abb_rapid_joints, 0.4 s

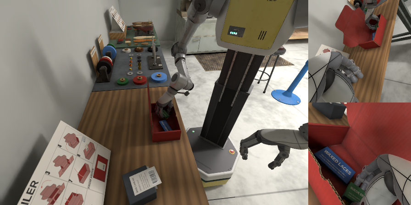R joints -18 31 -40 115 -25 -64 75, 365 -262 36, 3 3 -100, 93 -37 1, 30, tips 14 23 134, 25 70 135, 7 70 135, -12 69 132. L joints 12 37 -15 126 63 -83 -48, 518 219 243, 26 1 -96, -6 100 0, 59, tips 12 -13 134, 25 -88 135, 7 -88 136, -12 -89 131. Torso joints 924. Base. Camera 925 111 715, -59 -48 -65, -62 79 -2
T_ROB_R: MoveAbsJ [-18.3,31.3,-40.4,114.7,-25.0,-64.1,75.2], vmax, fine, tool0;
T_ROB_R: g_MoveTo 30.3;
T_ROB_R: Set_thumb [14.0,23.1,134.2];
T_ROB_R: Set_index [25.1,69.6,135.5];
T_ROB_R: Set_middle [6.6,69.5,135.4];
T_ROB_R: Set_ring [-11.6,69.1,131.6];
T_ROB_L: MoveAbsJ [12.5,37.1,-14.6,125.9,63.4,-83.4,-47.9], vmax, fine, tool0;
T_ROB_L: g_MoveTo 59.4;
T_ROB_L: Set_thumb [12.4,-12.8,134.0];
T_ROB_L: Set_index [25.3,-88.3,135.3];
T_ROB_L: Set_middle [6.6,-88.4,135.5];
T_ROB_L: Set_ring [-11.6,-89.0,131.1];
Set_torso [924.2];
Set_base [0.0,0.0,0.0];

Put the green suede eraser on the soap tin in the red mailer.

T_ROB_R: MoveAbsJ [-18.4,31.2,-40.5,114.7,-25.6,-64.2,75.3], vmax, fine, tool0;
T_ROB_R: g_MoveTo 31.3;
T_ROB_R: Set_thumb [14.0,21.9,134.2];
T_ROB_R: Set_index [25.0,70.8,135.5];
T_ROB_R: Set_middle [6.7,70.7,135.4];
T_ROB_R: Set_ring [-11.6,70.2,131.7];
T_ROB_L: g_MoveTo 59.6;
T_ROB_L: Set_thumb [12.0,-13.1,133.9];
T_ROB_L: Set_index [25.3,-88.5,135.4];
T_ROB_L: Set_middle [6.6,-88.2,135.6];
T_ROB_L: Set_ring [-11.5,-89.2,131.1];
Set_base [0.0,0.1,0.0];
